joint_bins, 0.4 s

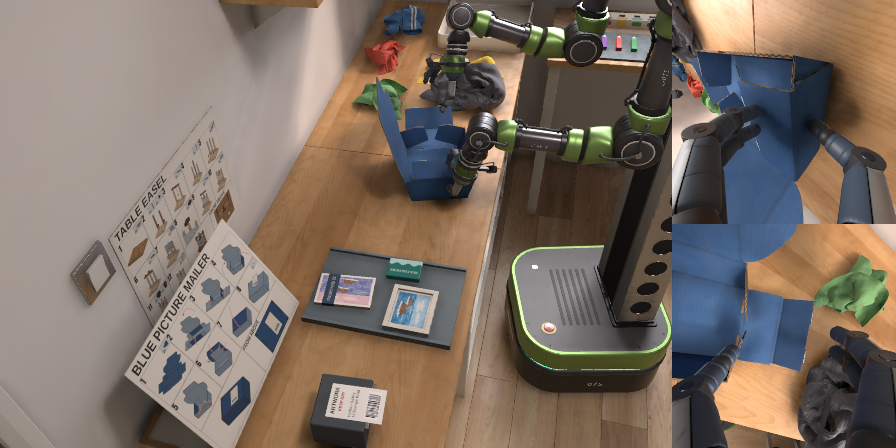R joints 9 -2 111 30 -105 64, 504 -242 158, 38 -14 -91, 30 -92 27, 100, tips 0 -59 146, 12 58 146, -12 58 146. L joints -13 -5 99 -3 -79 -75, 478 48 81, 22 -65 -73, 14 76 -63, 51, tips 0 35 145, 12 -33 147, -12 -33 146. Torso joints 719. Base. Camera 618 1395 1221, 10 -71 -70, -99 -5 -10

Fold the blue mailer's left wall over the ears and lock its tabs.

151 153 74 175 158 245 202 128 128 128 128 128 128 128 128 128 128 128 128 128 128 128 96 128 128 128 128 128 128 128 128 128 128 128 128 128
